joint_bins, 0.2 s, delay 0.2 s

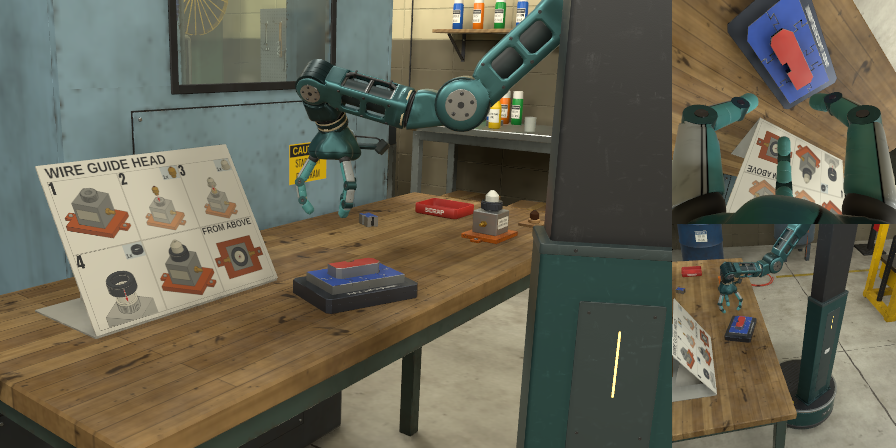R joints -85 37 67 -35 -112 -85, 166 468 166, -11 1 -99, -92 37 11, 69, tips 0 -43 152, 37 21 152, -37 21 152. Torso joints 842. Base. Camera -1188 244 460, 96 15 -23, 16 -99 2

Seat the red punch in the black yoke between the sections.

done
